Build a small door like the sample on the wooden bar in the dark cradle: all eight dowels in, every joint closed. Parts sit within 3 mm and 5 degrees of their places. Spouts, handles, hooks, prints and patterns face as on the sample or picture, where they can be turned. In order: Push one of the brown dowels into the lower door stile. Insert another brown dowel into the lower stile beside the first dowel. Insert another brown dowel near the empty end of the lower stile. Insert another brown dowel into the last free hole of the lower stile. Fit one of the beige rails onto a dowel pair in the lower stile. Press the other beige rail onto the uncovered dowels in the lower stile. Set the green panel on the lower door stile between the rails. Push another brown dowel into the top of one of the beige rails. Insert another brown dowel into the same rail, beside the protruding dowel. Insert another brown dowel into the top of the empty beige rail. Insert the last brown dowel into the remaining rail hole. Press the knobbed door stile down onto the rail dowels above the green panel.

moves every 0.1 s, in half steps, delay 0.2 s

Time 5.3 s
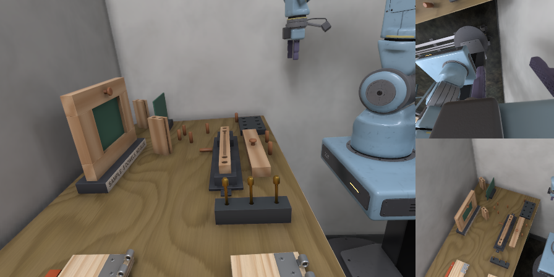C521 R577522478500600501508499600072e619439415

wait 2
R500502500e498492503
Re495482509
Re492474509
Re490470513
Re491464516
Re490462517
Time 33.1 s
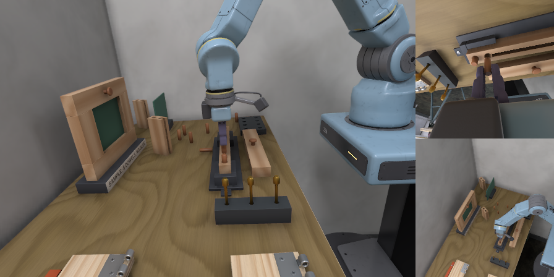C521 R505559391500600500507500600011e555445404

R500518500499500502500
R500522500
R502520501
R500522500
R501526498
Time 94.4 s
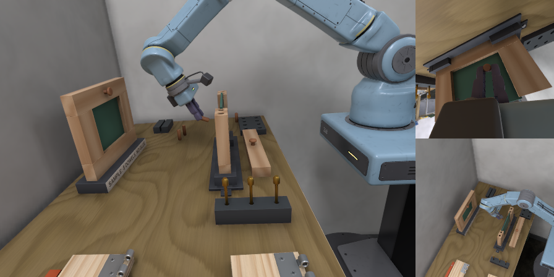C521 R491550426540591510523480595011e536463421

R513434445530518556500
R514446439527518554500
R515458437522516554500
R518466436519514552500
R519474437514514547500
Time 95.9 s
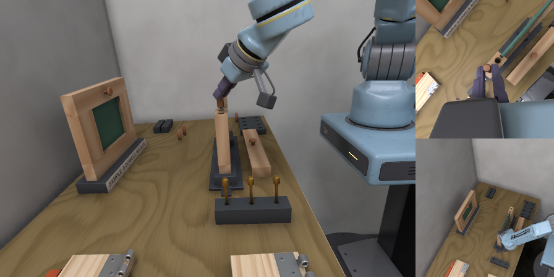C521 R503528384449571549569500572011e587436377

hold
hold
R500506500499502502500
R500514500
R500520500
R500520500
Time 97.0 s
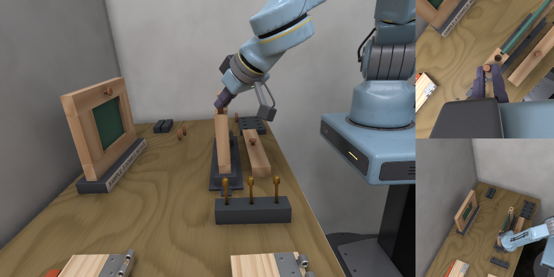C521 R503533384449571549570501572011e585439373

hold
hold
R500506500498500499507
R500502500498500499510
hold
hold
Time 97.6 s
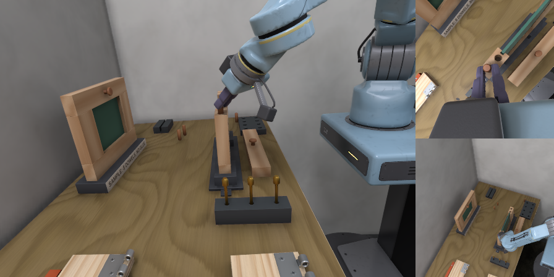C521 R503533384449571549570501572012e585439373

hold
R499496502
R500484500
R498470499
R499462497
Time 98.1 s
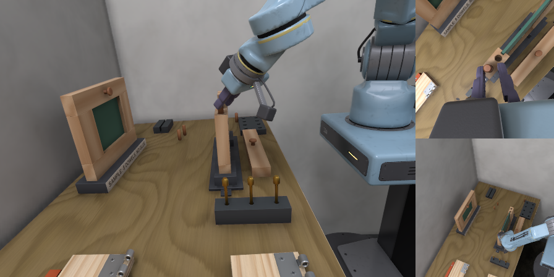C521 R503533384449571548570501572021e585439374

R500464500499500497500
R501476503493496489500
R500492504487494479500
R500500504484494475500
R502502501483492477500
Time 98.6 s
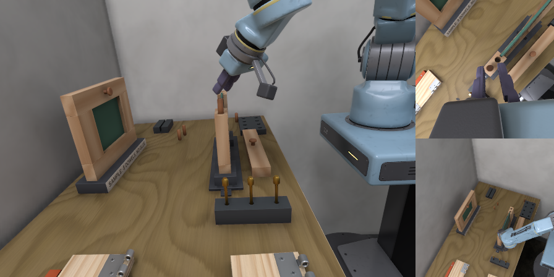C521 R503525384451574546569500573021e587435380

R503502502483492477500
R502502504482492476500
R502502504482492476500
R502502504482490476500
R503502502481490477500
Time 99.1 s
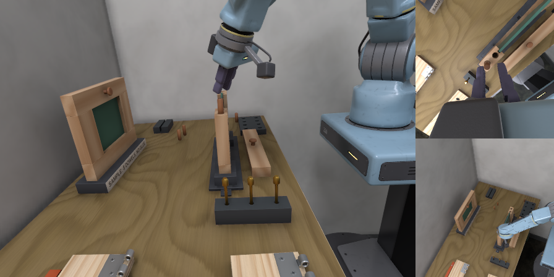C521 R504525385469591529563496578021e582432392

R502504501481490477500
R503504502481490477500
R501504503481490477500
R502504504481490480500
R502506504481492480500
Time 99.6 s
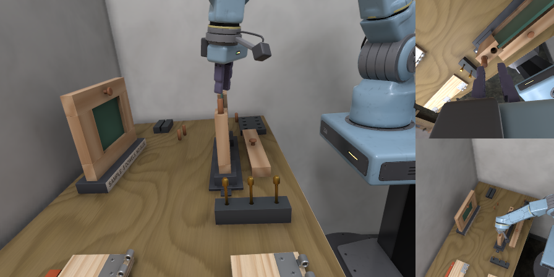C521 R504526386488599510554498584021e577432401

R502510501488494489500
R500516500496498495500
R503522499
R500524500
R500526500
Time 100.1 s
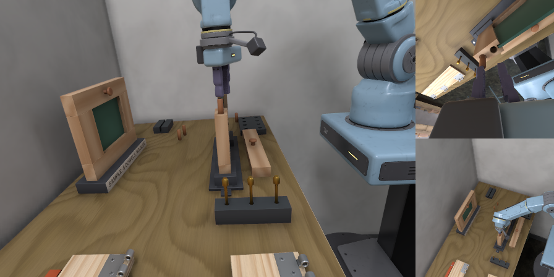C521 R505529386499600500550501587021e571434406

R502536501
R501536503
R501532503
R502528501
R502530501
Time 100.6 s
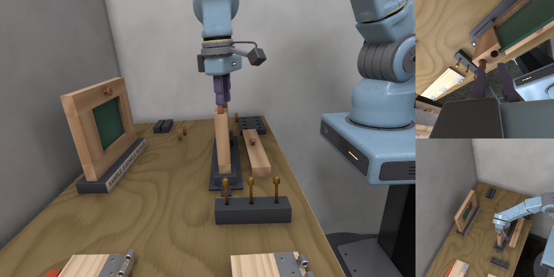C521 R505533386498600499550502587021e569435405

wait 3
R502520501
R501508503502500497505
R499490506
R495474513
R486476533502498501500
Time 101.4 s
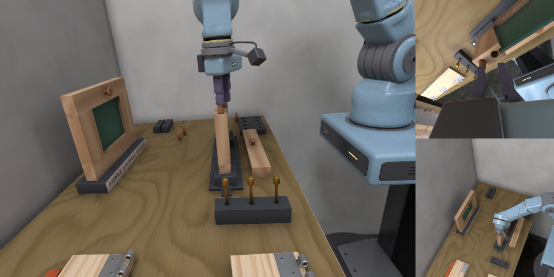C521 R505533386499600499550502587025e569435405

R473494556500496500500
R462518575500490500500
R456532585500486500500
R456540590500484500500
R456544590500482500500
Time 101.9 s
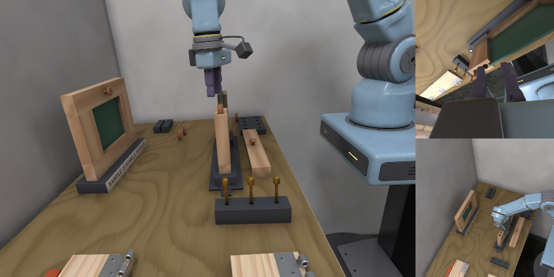C521 R499531398499600500546501589026e567435410

R457546588500482500500
R457546588502482501500
R456548590502480501500
R458548586499480502500
R457550588499482502500
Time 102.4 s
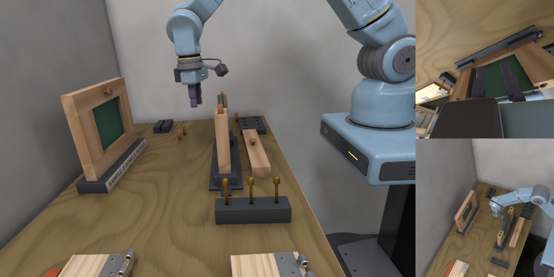C521 R487543422499600500531500595026e553444422

R456550590500482500500
R457552588502482501500
R460552583502484501500
R463548573500490500500
R471540555499494502500
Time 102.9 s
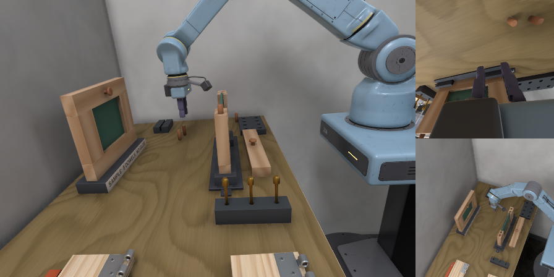C521 R475556446499600500513500599026e541458436

R483528534
R492518518
R496510507
hold
hold
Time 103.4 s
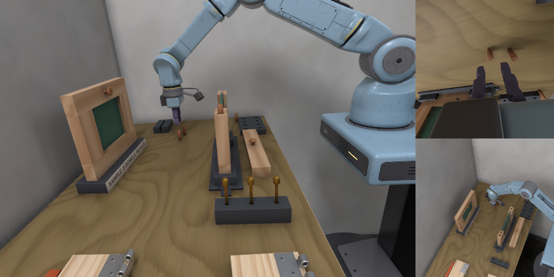C521 R468565459499600500507500600026e535470445

hold
hold
R500508500
R500518500501500498500
R501532503
R501540503
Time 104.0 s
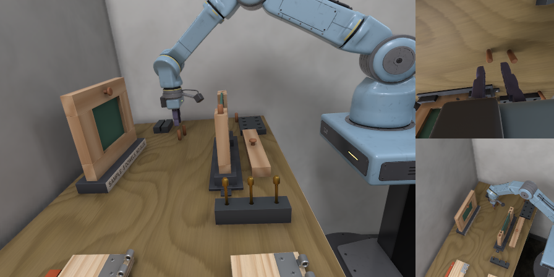C521 R468567460499600500507500600026e535470445

R502532504
R501518503
R501508503
hold
R500500500
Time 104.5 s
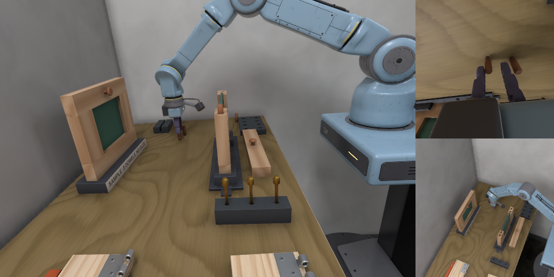C521 R468575461500600500507500600026e532475446

R500500500500500500474
hold
R500500500
hold
hold
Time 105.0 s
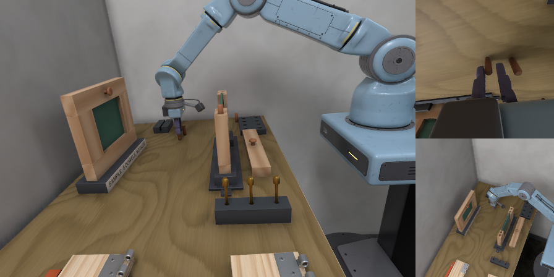C521 R468575461500600500507500600013e532475446

hold
hold
hold
R500490500
R501478498
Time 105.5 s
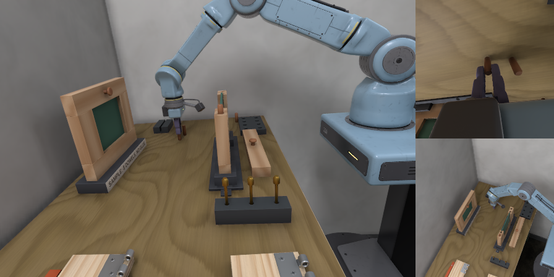C521 R468575461500600500507500600011e532475446

R504462489
R511450476
R523438456
R533436438
R537438427
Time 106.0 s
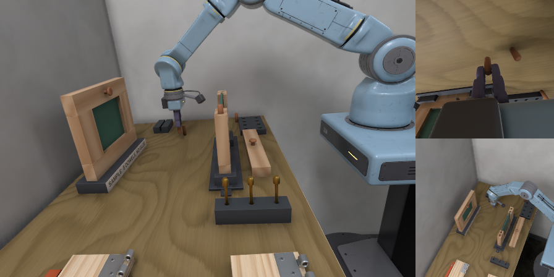C521 R469567458499600500507500600011e535469444

R539442423
R539446423
R540448422
R541448420
R542448418
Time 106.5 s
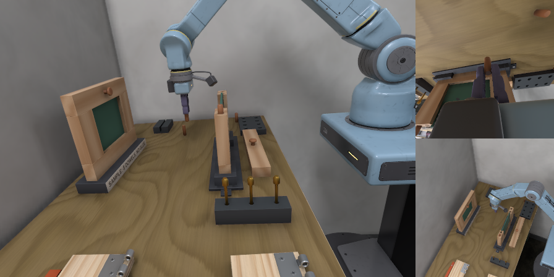C521 R481550437499600500508500600011e546452432

R541450420
R540450417
R541454420
R541456420
R543458416
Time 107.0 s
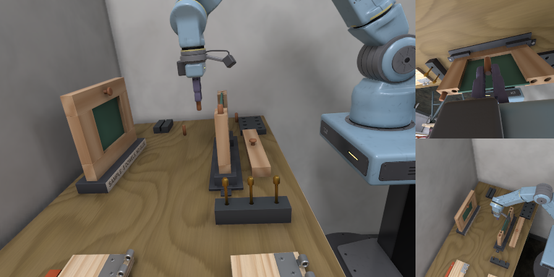C521 R492536415499600500507500600011e559440421

R542464418
R536476428
R527490444
R518504464
R508510482
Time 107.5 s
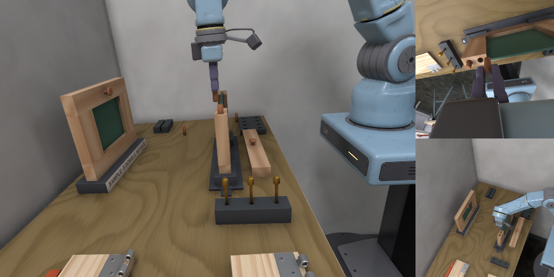C521 R503526394499600500508500600011e570433412

hold
R500502500
hold
hold
hold
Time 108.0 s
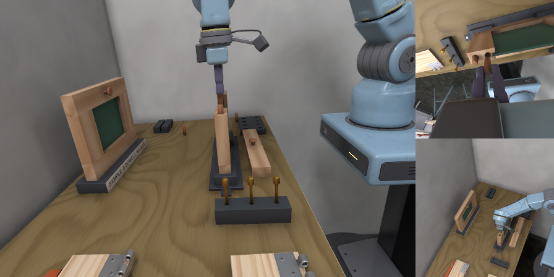C521 R505528391499600500507500600011e571433411

R499508502
R501516503500498500500
R501522503
R500522500
R500522500
R500522500
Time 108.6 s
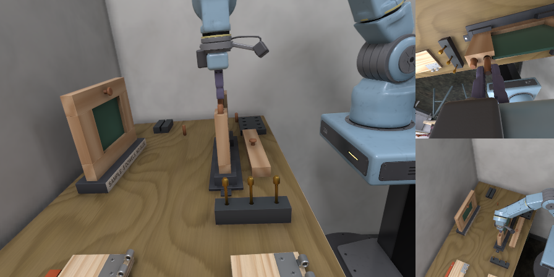C521 R505531391499600500507500600011e570434411

R500528500
R500530500
R500532500
R502530501
R502524501
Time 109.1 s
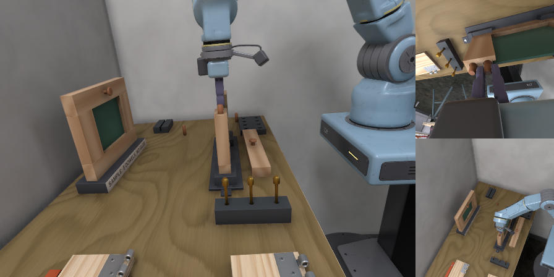C521 R505535391499600500507500600011e568435410

hold
hold
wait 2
R499512502501500498507
R499504502501500498510
R501502503
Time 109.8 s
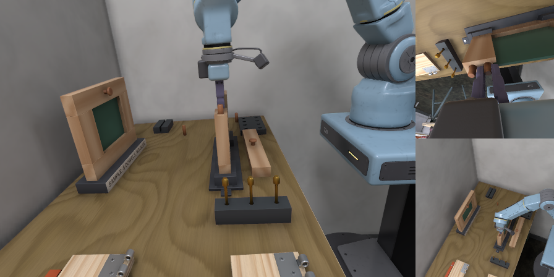C521 R505536391499600500507500600011e567435410

hold
hold
hold
R500498500
hold
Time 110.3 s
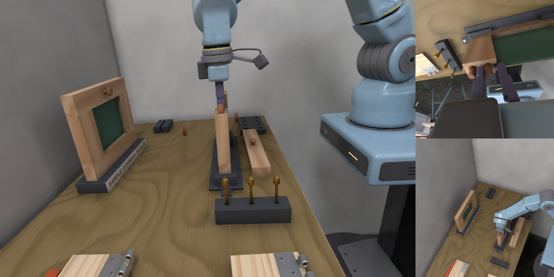C521 R505537391499600500507500600021e567436410

hold
R500500500
R497500501
R489500499
R479496500500500500505
R476490502
R476488509
R478496531
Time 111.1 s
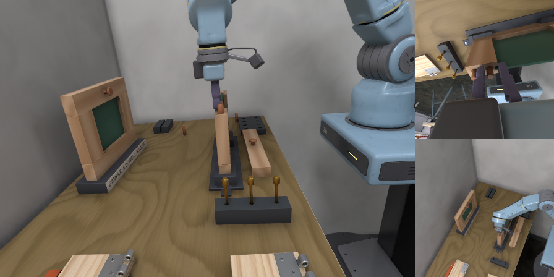C521 R502536391499600500507500600027e566436409

R475508557
R472518581
R469526595
R467530603
R465530602
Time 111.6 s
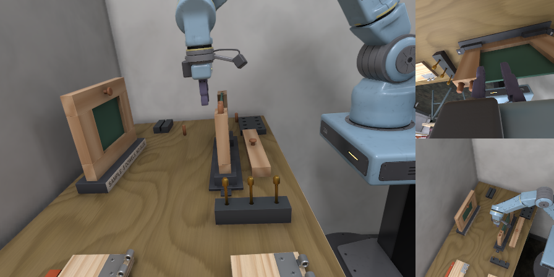C521 R495537405499600500506500600026e562438414

R466532600
R465534602
R466534600
R466536600
R466538600
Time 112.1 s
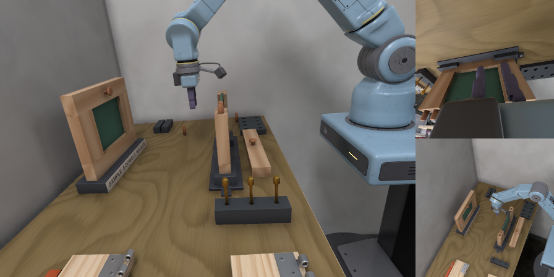C521 R485546433500600500506500600026e552446427

R466540600
R466542600500502500500
R469546595
R473548579
R479546562
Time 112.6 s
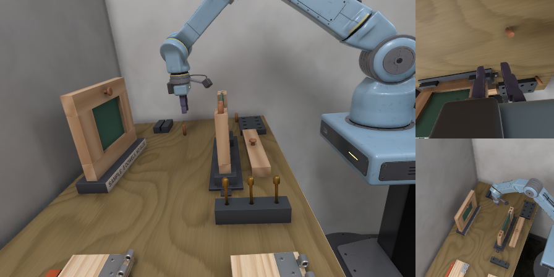C521 R476556460500600501507499600026e542459442

R487534534
R496522516
R498510503
R500502500
hold
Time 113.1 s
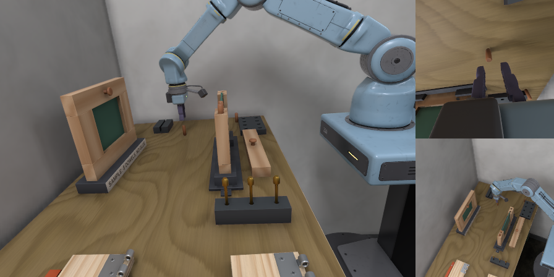C521 R472566472500600501507499600026e537470451

hold
hold
R501510498
R501520498
R500534500499500502500
R501540503
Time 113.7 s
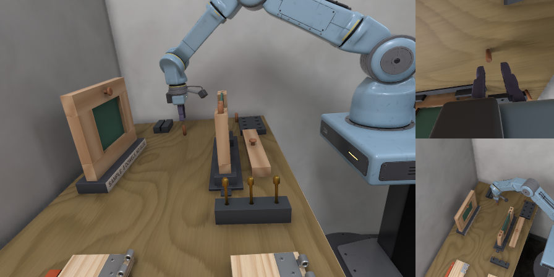C521 R472566472500600501507499600026e537470451

R502534504
R501520503
R501508503
hold
hold
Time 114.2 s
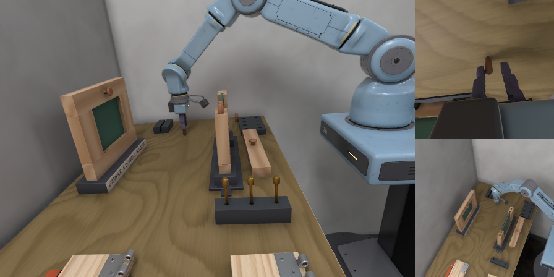C521 R472574472499600500507500600026e535475452

R500500500500500500474
hold
hold
hold
hold
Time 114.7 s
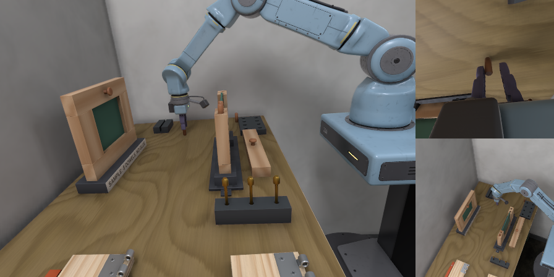C521 R472575472499600500507500600020e534475452

hold
hold
hold
R500490500
R501476498
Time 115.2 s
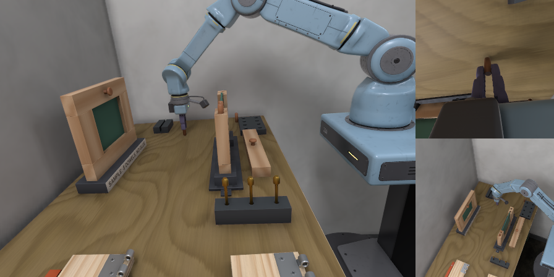C521 R472575472499600500507500600011e534475452

R505454496
R510436490
R522420478
R535416467
R545420457
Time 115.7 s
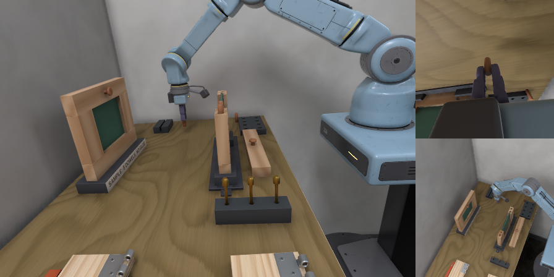C521 R474564471499600500507500600011e538468451

R552422449
R557428445
R559434444
R560438442
R561440441
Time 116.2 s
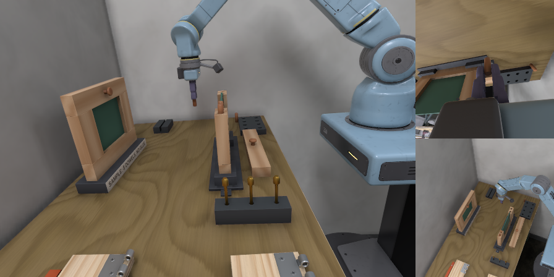C521 R486544459498600500507500600011e552448442

R564442440
R560450442
R552468449
R541486461
R525502477
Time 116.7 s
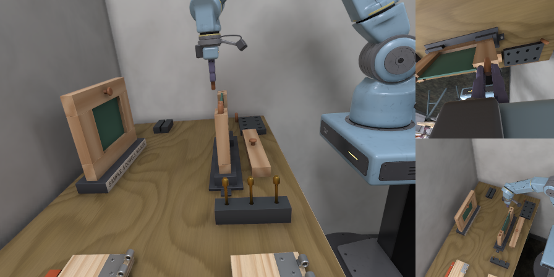C521 R504528442498600500507500600011e571433432

R510510490
R502510497
hold
hold
hold
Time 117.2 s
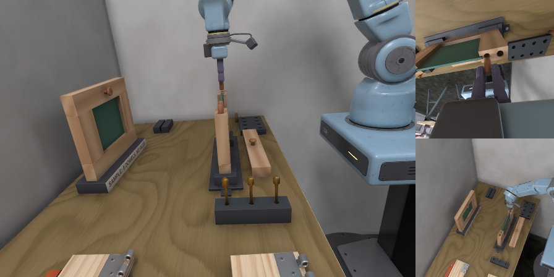C521 R509528438499600500507500600011e575430430

hold
R500508500500498500500
R498516499501498498500
R498520499
R500520500
R502520501
R502524501
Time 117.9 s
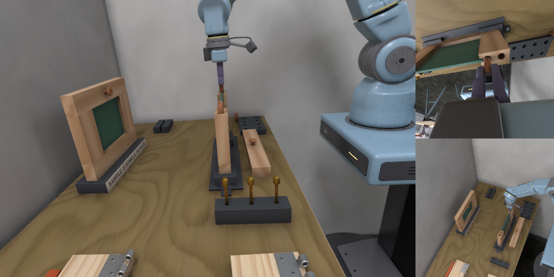C521 R508531438500600500506500600011e573431430

R500530500
R500532500
R500534500
R500530500
R500522500
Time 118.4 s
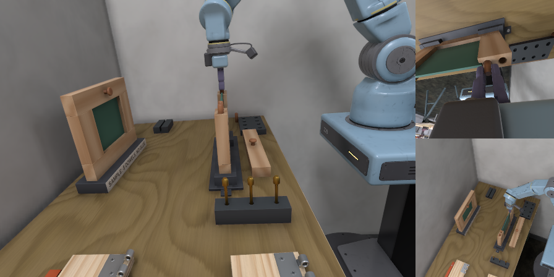C521 R508535438499600501506499600011e571432430

hold
hold
hold
hold
R502512501498500499507
R502504501498500499510
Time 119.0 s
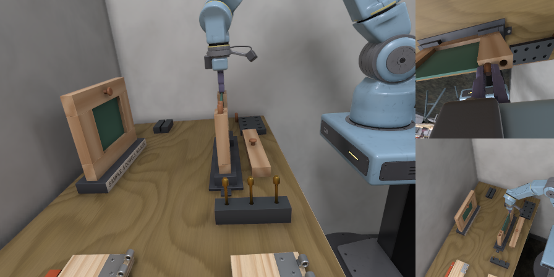C521 R508536438499600501506499600011e570433430

R500502500
hold
hold
hold
hold
R499490497
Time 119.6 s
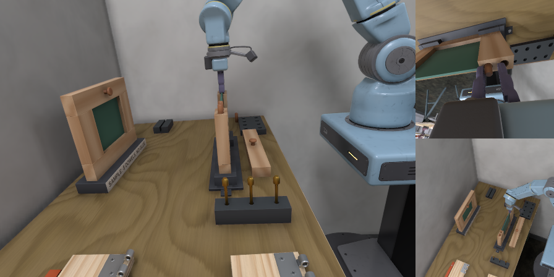C521 R508537438499600500506500600021e571433430

R500478496500500500505
R501466498
R504462509500498500500
R511480536500494500500
R518504561500488500500
R523526580500478500500
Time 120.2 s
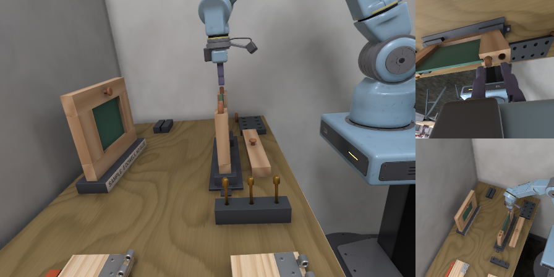C521 R509530438499600500506500600026e574431430

R527538587500468500500
R528542588500464500500
R527546587500462500500e493516561
R526548584500462500500e491520564
R525548581500464500500e493522561
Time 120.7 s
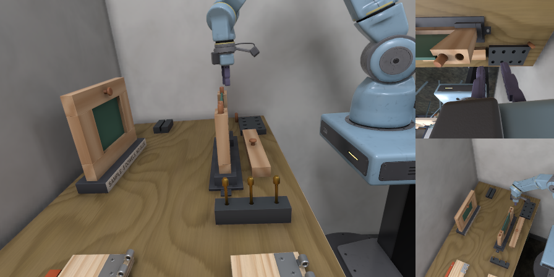C521 R515536459500600500483500599026e574432440

R525550581502464501500
R525552581502464501500
R524556578500464500500
R524558576500466500500
R521560567500474500500
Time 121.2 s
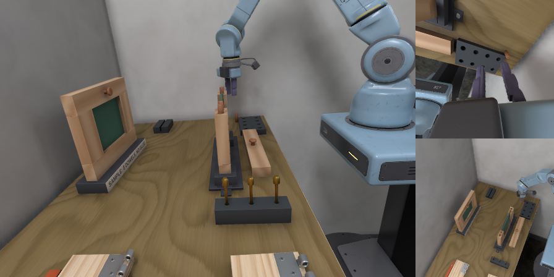C521 R522550481500600501450499587026e572439458

R517556551500484500500
R508542530502492501500
R504526514
R501512503
hold
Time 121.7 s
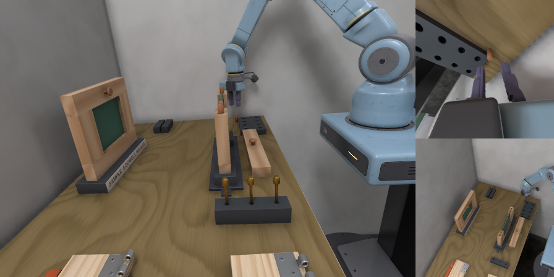C521 R526564497500600500434500575026e570449472

hold
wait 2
R500508500
R502518501
R500534500
R499540502
